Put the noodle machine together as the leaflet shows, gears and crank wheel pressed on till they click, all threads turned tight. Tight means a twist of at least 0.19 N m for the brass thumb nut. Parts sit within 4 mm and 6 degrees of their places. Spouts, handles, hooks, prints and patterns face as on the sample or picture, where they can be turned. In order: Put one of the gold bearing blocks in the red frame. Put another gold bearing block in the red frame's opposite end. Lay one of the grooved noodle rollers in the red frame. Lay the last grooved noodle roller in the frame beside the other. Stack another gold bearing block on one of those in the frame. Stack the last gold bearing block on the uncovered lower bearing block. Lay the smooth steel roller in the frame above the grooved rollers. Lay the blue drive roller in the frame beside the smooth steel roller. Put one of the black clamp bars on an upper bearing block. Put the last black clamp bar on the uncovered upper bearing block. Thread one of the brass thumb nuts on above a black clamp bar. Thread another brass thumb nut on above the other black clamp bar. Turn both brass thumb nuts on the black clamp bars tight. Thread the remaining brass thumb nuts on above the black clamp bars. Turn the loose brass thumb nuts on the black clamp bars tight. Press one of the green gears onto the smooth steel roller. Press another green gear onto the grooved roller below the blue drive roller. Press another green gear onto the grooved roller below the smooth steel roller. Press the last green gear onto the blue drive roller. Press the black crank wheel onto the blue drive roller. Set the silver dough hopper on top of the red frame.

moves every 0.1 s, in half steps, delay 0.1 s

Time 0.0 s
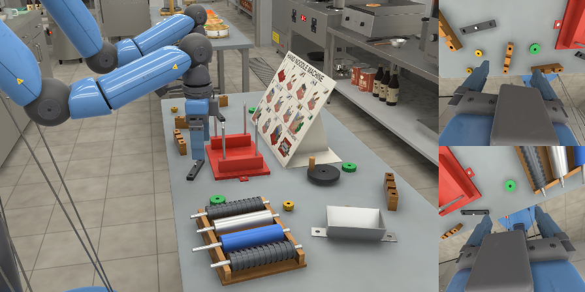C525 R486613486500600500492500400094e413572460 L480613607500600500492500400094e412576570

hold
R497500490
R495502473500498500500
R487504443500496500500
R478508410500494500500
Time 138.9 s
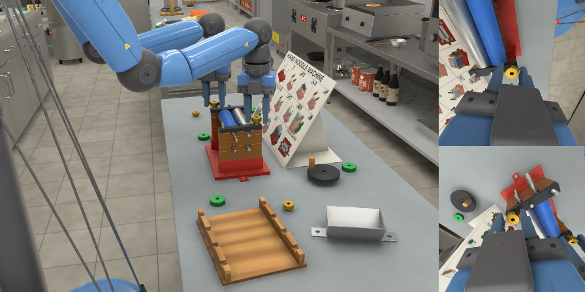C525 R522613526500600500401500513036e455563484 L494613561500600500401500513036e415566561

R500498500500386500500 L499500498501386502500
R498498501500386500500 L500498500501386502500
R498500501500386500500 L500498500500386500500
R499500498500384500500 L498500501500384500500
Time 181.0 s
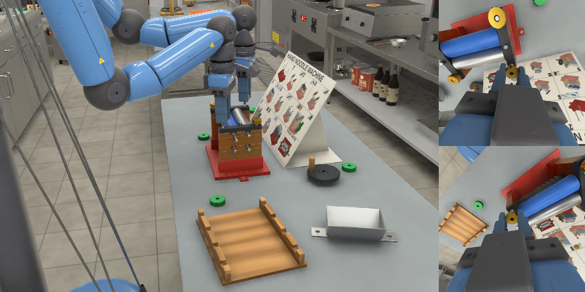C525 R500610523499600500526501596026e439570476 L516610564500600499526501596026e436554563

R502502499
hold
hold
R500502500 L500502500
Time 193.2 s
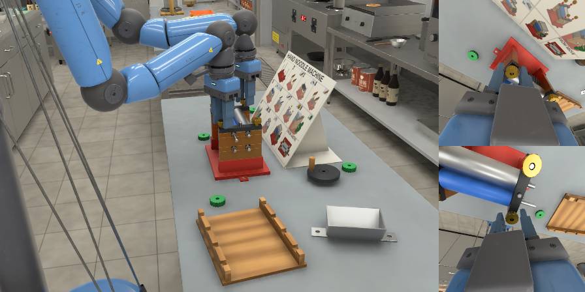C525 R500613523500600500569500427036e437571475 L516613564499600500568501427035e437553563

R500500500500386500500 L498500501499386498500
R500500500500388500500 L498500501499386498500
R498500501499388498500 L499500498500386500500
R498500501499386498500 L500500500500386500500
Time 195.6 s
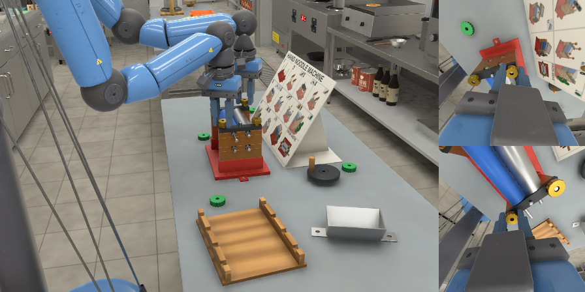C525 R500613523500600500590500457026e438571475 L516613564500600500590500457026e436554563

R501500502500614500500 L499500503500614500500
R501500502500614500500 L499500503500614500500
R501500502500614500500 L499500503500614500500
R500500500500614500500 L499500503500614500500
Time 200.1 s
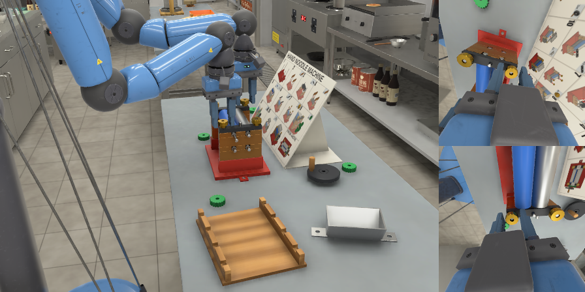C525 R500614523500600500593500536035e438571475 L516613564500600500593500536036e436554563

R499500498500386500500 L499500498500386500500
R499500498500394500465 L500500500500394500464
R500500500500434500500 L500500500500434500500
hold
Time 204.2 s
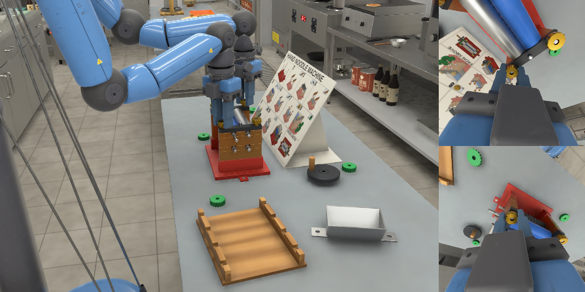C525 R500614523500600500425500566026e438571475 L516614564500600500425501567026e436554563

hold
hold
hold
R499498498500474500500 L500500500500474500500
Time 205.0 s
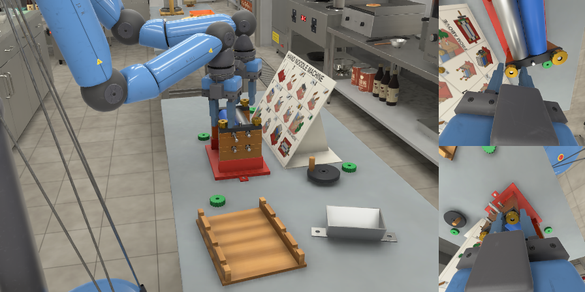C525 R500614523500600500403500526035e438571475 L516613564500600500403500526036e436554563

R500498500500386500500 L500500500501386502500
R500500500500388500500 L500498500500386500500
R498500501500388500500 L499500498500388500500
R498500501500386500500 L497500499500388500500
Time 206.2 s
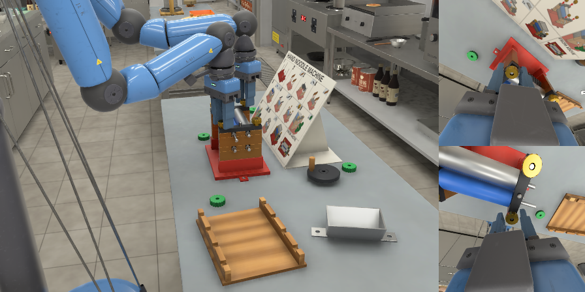C525 R500614523500600501569501427035e437571475 L516614564500600500568500427036e437553563

R500498500499386498500 L500498500500386500500
R498500501499386498500 L500500500500386500500
R498500501500388500500 L499500498500386500500
R500500500500388500500 L500500500500388500500
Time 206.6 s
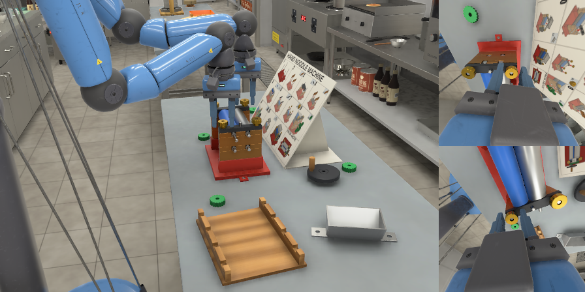C525 R500614523500600500600500505035e437571475 L516614564500600500600500505036e437553563

R500498500500386500500 L500498500500388500500
R500498500500386500500 L500498500500386500500
R500500500500386500500 L500500500500386500500
R500500500500412500465 L500500500500412500465
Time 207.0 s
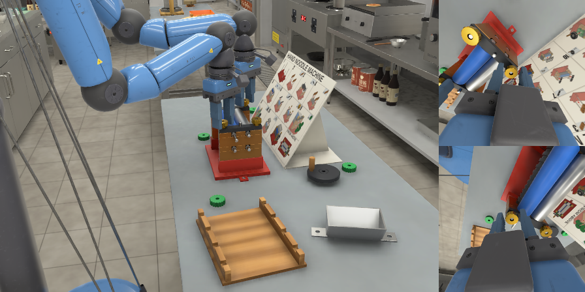C525 R500614523500600500561500579035e438570475 L516613564500600500561501579036e437554563

R500498500500458500500 L500500500500458500500
hold
hold
R500500500
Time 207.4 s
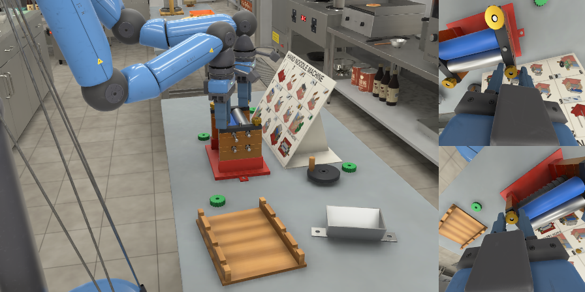C525 R500614523499600500525500597027e438570475 L516614564500600499526501597033e437554563

hold
R500500500500526500500 L499498503502526499500
R500500500500572500500 L499498503502572499500
R500500500499602498500 L499498503500602500500
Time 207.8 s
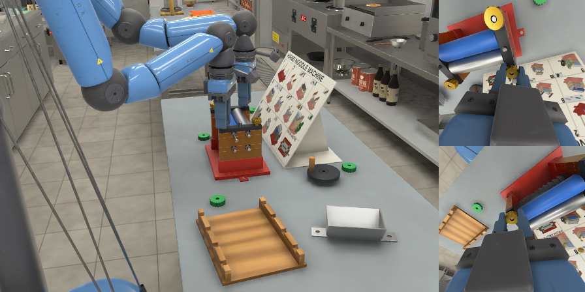C525 R500614523499600500533500594026e438570475 L516614564500600499533501594025e436554563

R500500500499612498500 L499500503500612500500
R500500500500614500500 L499500503500616500500
R500500500500614500500 L499500503500616500500
R500500500500614500500 L499500503500614500500
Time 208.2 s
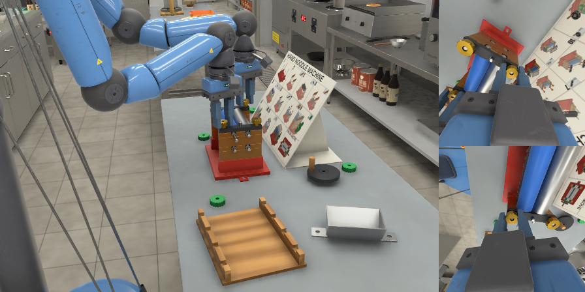C525 R500614523500600500591500541026e438570475 L516614564500600500591501541025e437553563

R501500502500614500500 L499500503500616500500
R501500502500612500500 L499500503499616498500
R501500502500612500500 L499500503499614498500
R501500502500614500500 L499500503500614500500
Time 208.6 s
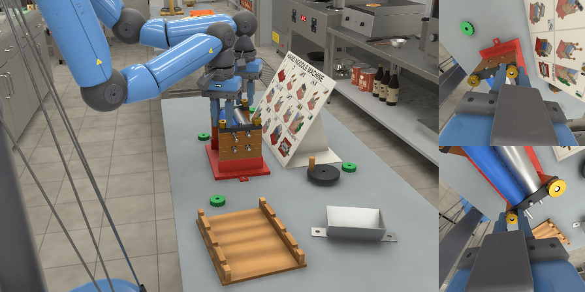C525 R500614523500600500590500457026e438571475 L516614564500600500590500457025e437553563

R501500502500614500500 L499500503500616500500
R501500502500614500500 L499500503500616500500
R501500502500614500500 L499500503500616500500
R503500501500614500500 L499500503500616500500
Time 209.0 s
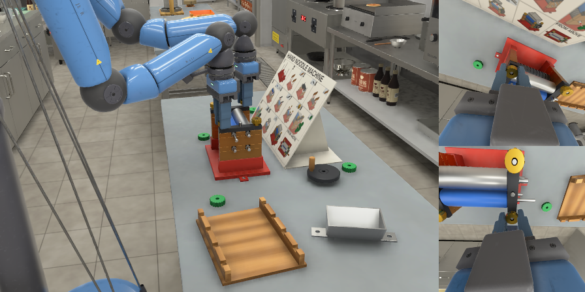C525 R500614523500600500526500404026e437571475 L516614564500600500527500404025e437553563

R502500499500614500500 L499500503500614500500
R502500499500614500500 L499500503500614500500
R502500499500612500500 L499500503500616500500
R502500499500612500500 L499500503500616500500
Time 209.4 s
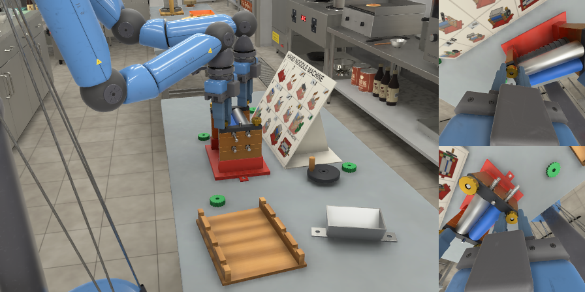C525 R500614523500600500444500417026e437571475 L516614564500600500444500417025e437554563

R502500499500614500500 L499500503500614500500
R502500499500614500500 L499500503500614500500
R500500500500614500500 L499500503500616500500
R500500500500614500500 L499500503500616500500
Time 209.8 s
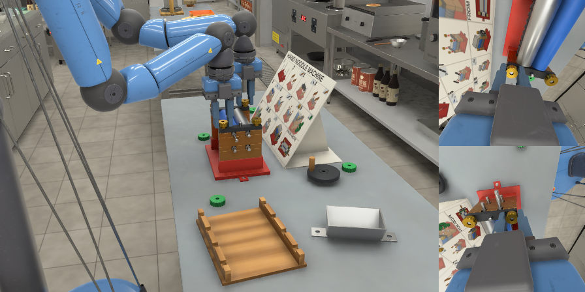C525 R500614523500600500401500489026e437571475 L516614564500600500401500488025e436554563

R500500500500614500500 L499500503500616500500
R500500500500588500500 L499500503500588500500
R500500500500542500500 L499500503500544500500
hold
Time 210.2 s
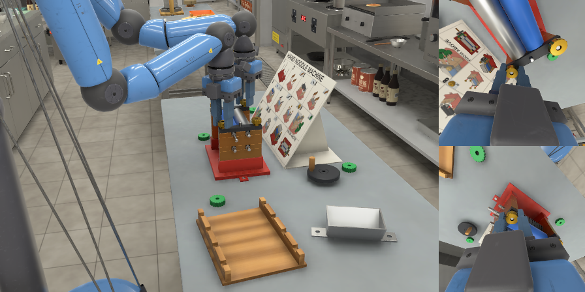C525 R500614523500600500422500563026e438571475 L516614564500600500422500562025e436554563

hold
R500500500500500500510 L499500503500500500510
R500500500500500500509
hold
hold
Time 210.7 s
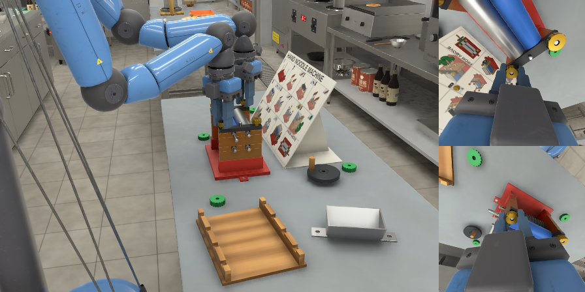C525 R500614523500600500425500566026e438571475 L516614564500600500425500566025e436554563

hold
hold
R499500498500492500500 L499498498500492500500
R499500498500452500500 L499498498500452500500
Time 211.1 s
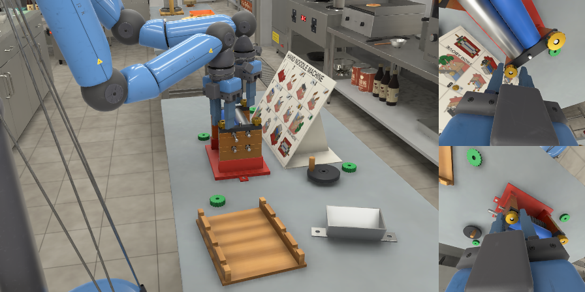C525 R500614523500600500424500566035e438571475 L516614565500600500424500566035e436554563

R500500500500408500500 L500498500500410500500
R500498500500390500500 L500500500500390500500
R500498500500388500500 L500500500500388500500
R498500501500386500500 L500500500500388500500
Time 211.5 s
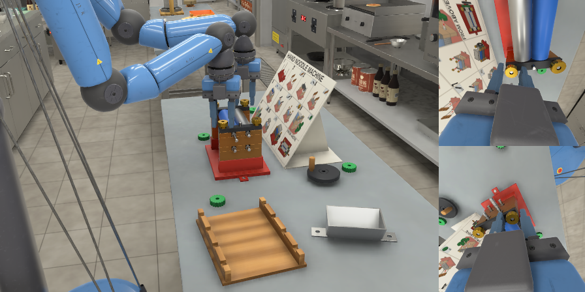C525 R500614523500600500400500504035e437571475 L516614564500600500400500505035e436554563

R498500501500386500500 L500498500500386500500
R500500500500386500500 L500498500500386500500
R500500500500386500500 L499500498500386500500
R500500500500386500500 L499500498500386500500
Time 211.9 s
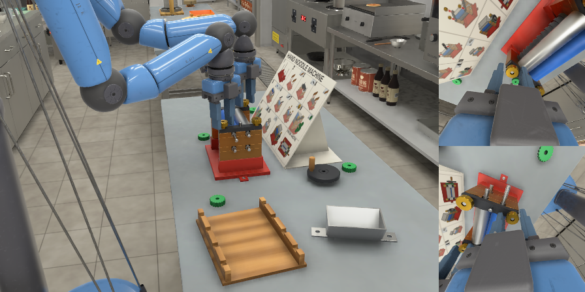C525 R500614523501600500432501427035e437571475 L516614564500600500431500427035e436554563

R500498500498386501500 L500500500500386500500
R499498498498386501500 L500500500500386500500
R500500500500386500500 L498500501500386500500
R500500500500386500500 L498498501500386500500
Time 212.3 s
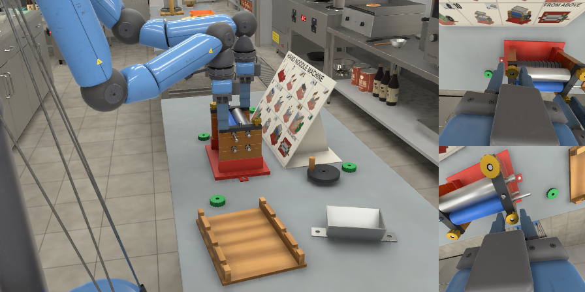C525 R500614523500600500512500401035e437571475 L516614564500600500511500401035e436554563

R500500500500386500500 L500498500500386500500
R498498501500386500500 L500500500500386500500
R500498500500388500500 L500500500500386500500
R500500500500388500500 L500500500499386498500
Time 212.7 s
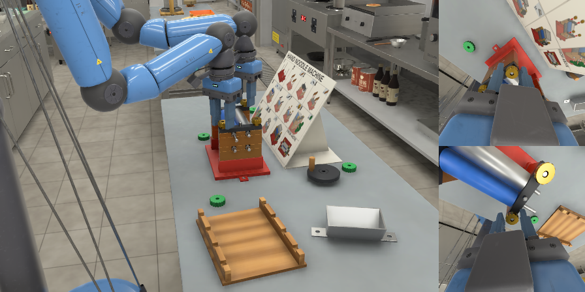C525 R500614523500600500583500445035e437571475 L516614564499600500583501444035e437553563

R500500500500386500500 L499500498499386498500
R499500498500386500500 L499500498500386500500
R499500498500394500465 L500498500500396500465
R500500500500434500500 L500498500500436500500
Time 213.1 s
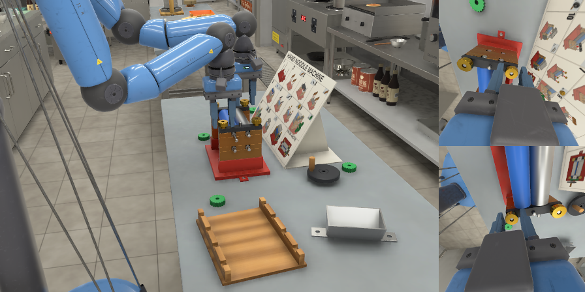C525 R500614523500600500596500527035e438571475 L516614564500600500596500526035e436554563

R500498500500478500500 L500500500500478500500
L500500500500496500500
hold
hold
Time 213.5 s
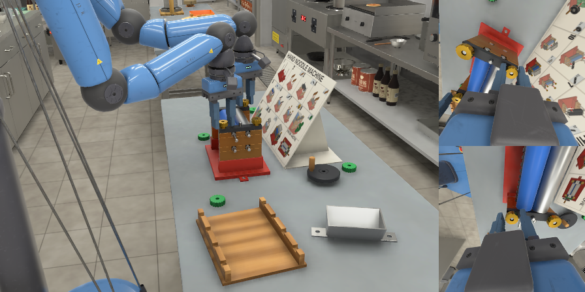C525 R500614523500600500590500544035e438571475 L516614564500600500590500544026e436554563

hold
hold
hold
hold
R500500500499506498500 L500500500500508500500
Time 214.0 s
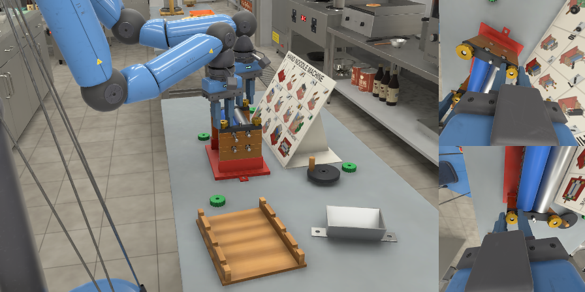C525 R500614523499600500590500544026e438571475 L516614564500600500590500544026e436554563

R500500500500546500500 L500500500500546500500
R500500500500588500500 L500500500500588500500
R501500502500606500500 L500500500500606500500
R501500502500610500500 L500500500500610500500
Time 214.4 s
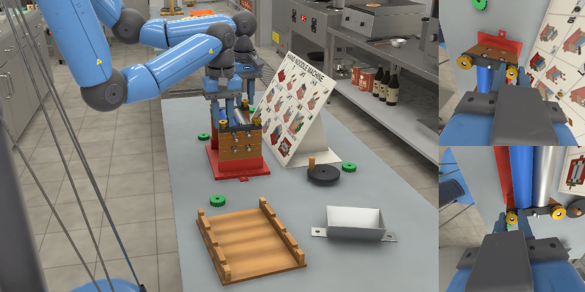C525 R500614523500600500599500512026e438571475 L516614564500600500599500511026e437553563

R501500502500610500500 L498500501500610500500
R501500502500610500500 L498500501500610500500
R501500502500610500500 L498500501500610500500
R501500502500612500500 L498500501500612500500
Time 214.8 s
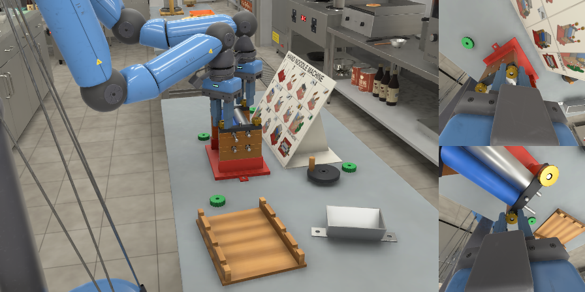C525 R500614523500600500575500434026e437571475 L516614564500600500575500434026e437553563

R501500502500612500500 L498500501500612500500
R503500501500610500500 L498500501500610500500
R502500499500610500500 L498500501500610500500
R502500499500610500500 L498500501500610500500
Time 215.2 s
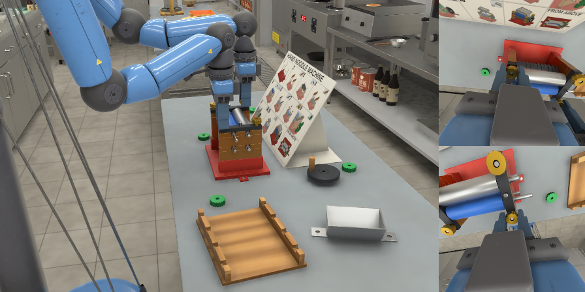C525 R500614523500600500501500400026e437571475 L517614564500600500501500400026e437553563

R502500499500610500500 L497500504500610500500
R502500499500610500500 L497500504500610500500
R502500499500612500500 L497500504501610502500
R502500499500610500500 L497500504501610502500
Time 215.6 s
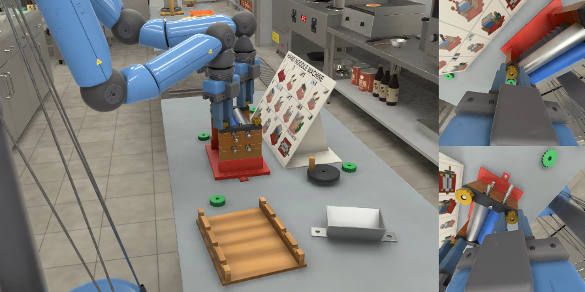C525 R500614523500600500427500432026e437571475 L516614564500600500426500433026e436554563

R502500499500610500500 L497500504500610500500
R502500499500604500500 L499500503500602500500
R500500500498566501500 L499500503502564499500
R500500500500526500500 L499500503502524499500
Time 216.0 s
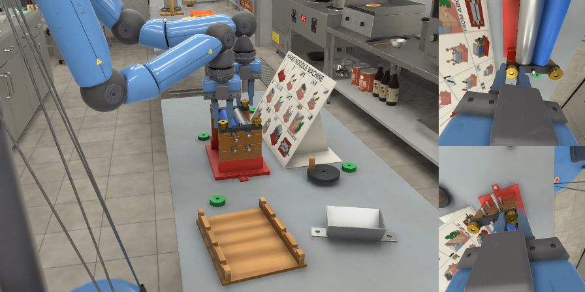C525 R500614523500600500400500506026e437571475 L516614564500600500400500507026e436554563

hold
L498500501500504500500
hold
R500500500500502500514 L500500500500504500515
hold
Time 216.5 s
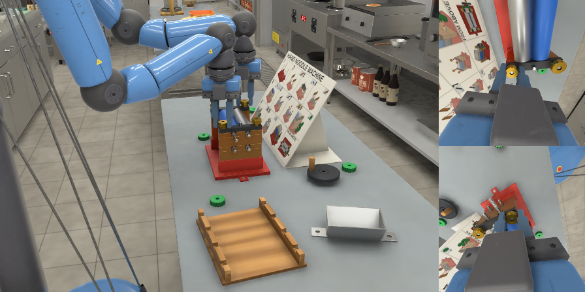C525 R500614523500600500401500517026e437571475 L516614564500600500401500516025e436554563

hold
hold
hold
hold
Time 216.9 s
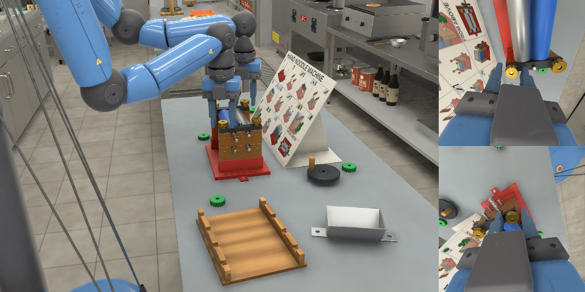C525 R500614523500600501401500517040e437571475 L516614564500600500402500517040e436554563

hold
hold
R500484500 L498482501
R499468494499496498520 L497466506500496500500
R498468467498484488500 L487466539500484500500
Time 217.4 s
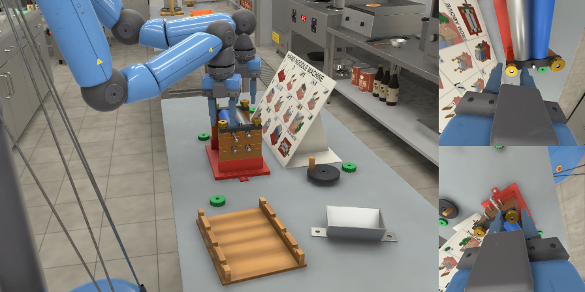C525 R500612523500600500401500517040e438571475 L516612564501600500402501517040e436554563

R495482437500472479500 L476476577500472500500
R491518414499462482500 L468492604500462500500
R488556404495454491500 L463506616501456502500
R487576406494454501500 L463514620501454502500
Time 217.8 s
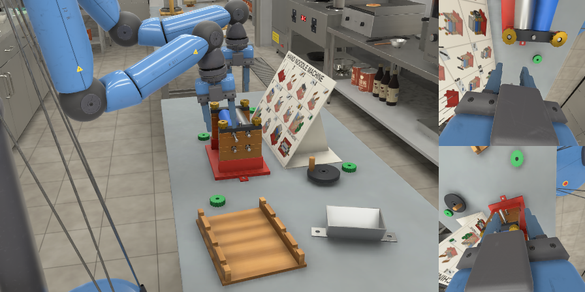C525 R499612508512599501401512493059e428573467 L511608582500600500400500494040e433556569

R488580415495460507500 L464516622500454500500
R488578429495466512500 L466518621500456500500
R490570444495472512500 L468516616500456500500
R492556461496480509500 L470512603501460502500
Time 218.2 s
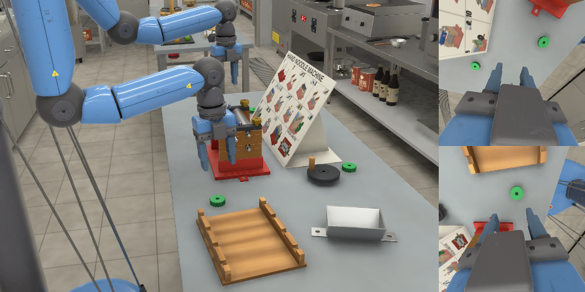C525 R496629490505600501407505465060e419573461 L503612609500600500408500460040e429557579

R493546474499488507500 L473510588501468502500
R496532484500494504500 L479506571502474499500
R498520492 L484506554502480499500
L488504536500486500500
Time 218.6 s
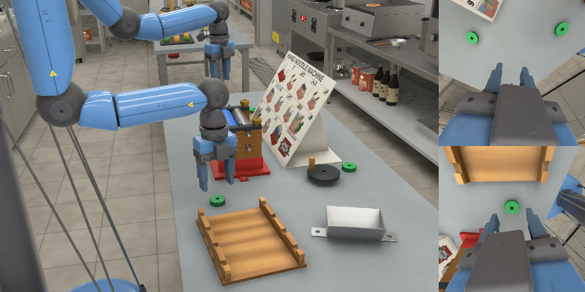C525 R495639485500600500410500457060e419573461 L498614627500600500420500440040e428555588

R500502500 L494502522500492500500
hold
L499498503
hold
